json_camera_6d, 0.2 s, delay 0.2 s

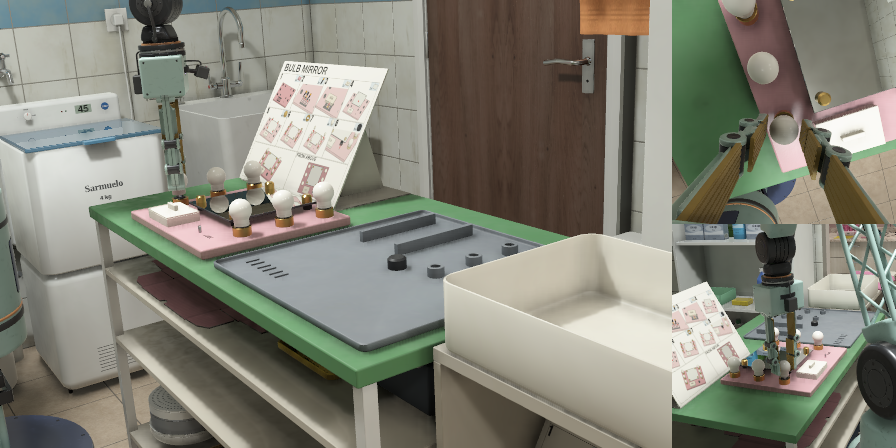R -323 -99 1693, 6 96 27, 10 26 -96, 47. Base. Camera 430, -7 -96 -27
{"arm": {"position": [-0.323, -0.099, 1.693], "rotation": [0.993, -0.090, 0.081, 0.102, 0.263, -0.959], "gripper": 0.047}, "base": [0.000, 0.000, 0.000]}

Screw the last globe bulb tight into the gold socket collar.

{"arm": {"position": [-0.322, -0.099, 1.693], "rotation": [0.802, -0.213, 0.558, 0.593, 0.179, -0.785], "gripper": 0.047}, "base": [0.000, 0.000, 0.000]}
